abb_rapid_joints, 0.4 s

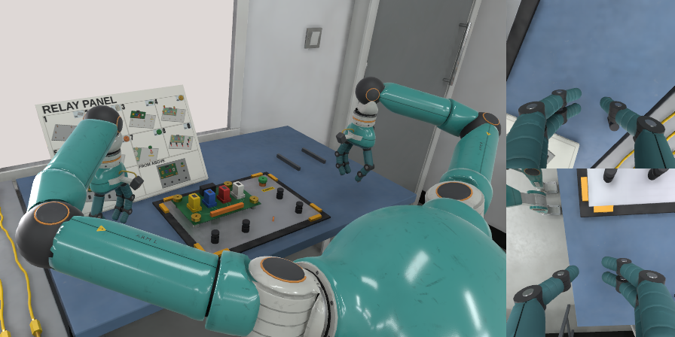R joints 110 98 -56 119 112 -101 52, 417 -311 118, 0 0 -100, 100 0 0, 30, tips 0 -24 146, 12 23 147, -12 23 146. L joints 113 77 -67 87 99 -99 -22, 568 309 77, 0 -1 -100, -51 86 -1, 25, tips 0 21 146, 12 -20 147, -12 -20 146. Torso joints 352. Base. Camera -208 529 623, 70 -55 -46, -58 -81 8
T_ROB_R: MoveAbsJ [109.9,97.9,-56.1,119.2,112.2,-101.1,52.1], vmax, fine, tool0;
T_ROB_R: g_MoveTo 30.1;
T_ROB_R: Set_thumb [0.0,-24.5,145.9];
T_ROB_R: Set_index [11.5,22.8,146.6];
T_ROB_R: Set_middle [-11.5,22.7,146.5];
T_ROB_L: MoveAbsJ [113.1,77.2,-67.1,86.8,99.2,-99.1,-22.0], vmax, fine, tool0;
T_ROB_L: g_MoveTo 24.6;
T_ROB_L: Set_thumb [0.0,21.4,145.7];
T_ROB_L: Set_index [11.5,-20.2,146.6];
T_ROB_L: Set_middle [-11.5,-20.4,146.5];
Set_torso [352.1];
Set_base [0.0,0.0,0.0];

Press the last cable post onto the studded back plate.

T_ROB_R: MoveAbsJ [110.2,97.9,-55.9,119.1,112.4,-101.5,52.1], vmax, fine, tool0;
T_ROB_R: g_MoveTo 29.9;
T_ROB_R: Set_thumb [0.0,-24.4,145.9];
T_ROB_R: Set_index [11.5,23.1,146.7];
T_ROB_R: Set_middle [-11.5,23.4,147.0];
T_ROB_L: MoveAbsJ [114.6,75.8,-70.6,67.8,96.6,-99.1,-39.7], vmax, fine, tool0;
T_ROB_L: g_MoveTo 24.8;
T_ROB_L: Set_thumb [0.0,21.0,145.5];
T_ROB_L: Set_index [11.5,-20.6,146.7];
T_ROB_L: Set_middle [-11.5,-19.7,146.7];
Set_torso [350.0];
Set_base [0.2,-0.2,0.0];
